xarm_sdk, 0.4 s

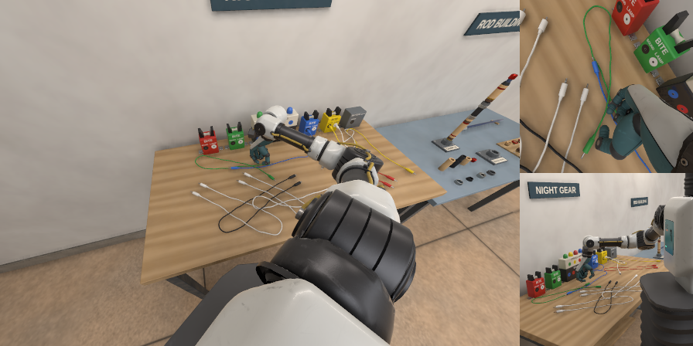R 374 -499 48, -40 19 -89, 91 -6 -42, 12, tips 17 28 106, 17 66 108, 6 44 74, -10 40 66, -22 39 60. Base. Head -51 49. Camera 49 -67 627, 40 -51 -76, -78 -62 1
arm.set_servo_cartesian([374.2, -498.7, 48.3, -154.8, -8.6, 82.4])
arm.set_gripper_position(103)
arm.move_thumb(17.1, 28.2, 106.2)
arm.move_index(17.3, 66.0, 108.1)
arm.move_middle(6.5, 43.7, 74.4)
arm.move_ring(-9.6, 39.9, 65.9)
arm.move_little(-21.7, 38.7, 59.9)
base.move(0.0, 0.0, 0.0)
head.move(-51.4, 48.6)

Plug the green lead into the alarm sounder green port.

arm.set_servo_cartesian([360.1, -500.3, 50.7, -162.1, -17.7, 113.2])
arm.set_gripper_position(107)
arm.move_thumb(17.1, 27.4, 106.9)
arm.move_index(17.4, 66.7, 107.4)
arm.move_middle(6.5, 43.7, 74.6)
arm.move_ring(-9.7, 40.0, 66.0)
arm.move_little(-21.1, 39.1, 59.7)
